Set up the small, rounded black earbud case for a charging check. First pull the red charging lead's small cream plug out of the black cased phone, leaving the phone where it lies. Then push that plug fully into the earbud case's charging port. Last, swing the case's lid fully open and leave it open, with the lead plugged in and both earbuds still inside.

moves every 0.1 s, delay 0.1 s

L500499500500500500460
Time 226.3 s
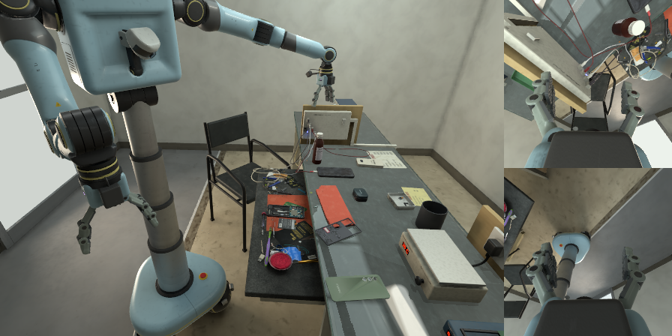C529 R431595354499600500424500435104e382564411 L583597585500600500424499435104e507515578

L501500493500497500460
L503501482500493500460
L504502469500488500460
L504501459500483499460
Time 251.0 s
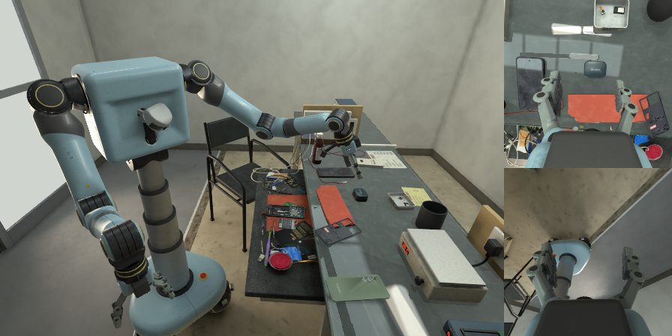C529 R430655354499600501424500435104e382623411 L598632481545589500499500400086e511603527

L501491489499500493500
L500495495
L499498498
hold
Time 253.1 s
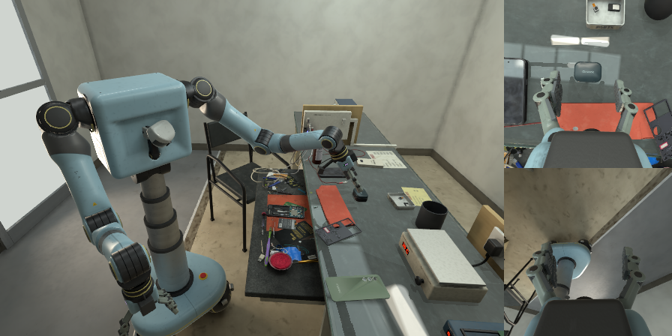C529 R430671354498600501424500435104e382639411 L599645477553585499499500400083e510621526

L509521501501500500500
L509520501
L508516501500500500500
L505511501
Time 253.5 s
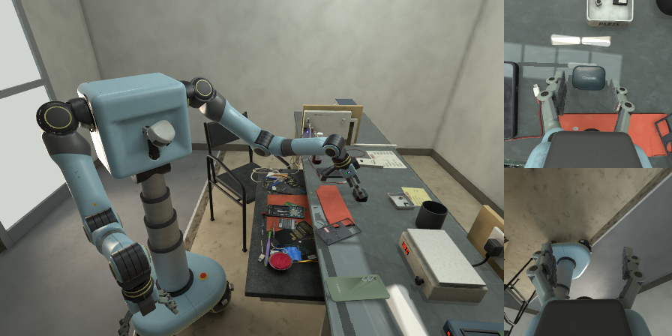C529 R430671354498600501424500435104e382639411 L603653477553585500499500400074e510621524

L503507500
L501504500
hold
hold
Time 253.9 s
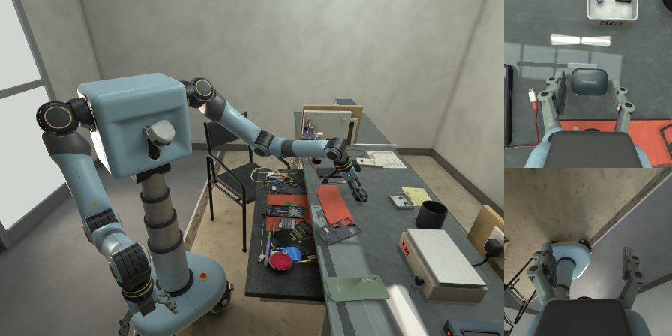C529 R430671354498600501424500435104e382639411 L604656477553585499499500400074e510621523

L500499500500500500460
L500499500500500500460
L499499500500500500460
L499499500500500500460
L500500500500500500490
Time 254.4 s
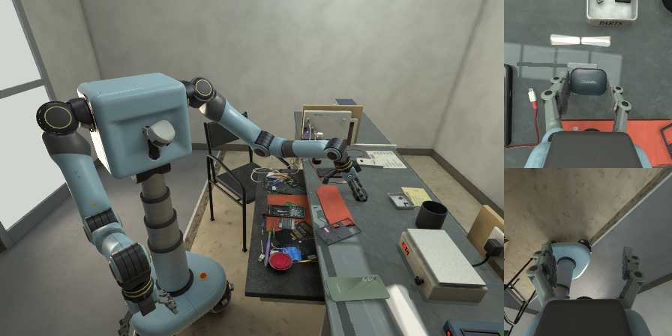C529 R430671354498600501424500435104e382639411 L604656477553585499499500400060e510621523

L500500500500500500490
L500500500500500500490
hold
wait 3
L499494500500505500500
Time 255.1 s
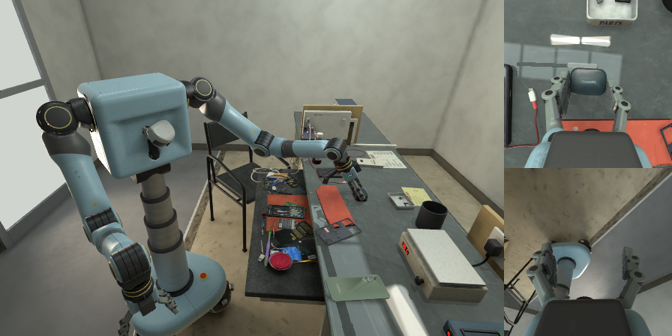C529 R430671354498600501424500435104e382639411 L604656477553585499499500400060e510621523

L499488500500512501500
L498487500501521503500
L497491499502527505500
L497494498502531506500
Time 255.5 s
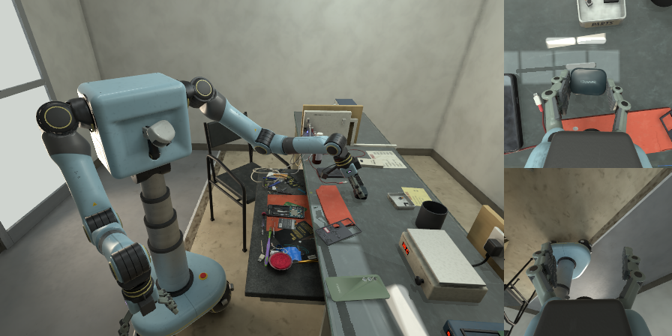C529 R430671354498600501424500435104e382639411 L603652477550586491482501402060e511620527

L497495499503531507500
L497497500504531508500
L497497500506531508500
L496497500508530508500
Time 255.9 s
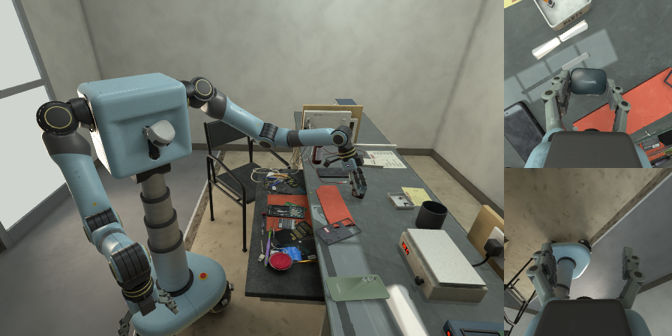C529 R430671355498600501424500435104e382639411 L602651476534591476441501419060e515614529

L496497500510529507500
L496498500511529506500
L496498501512529506500
L496499502514529505500
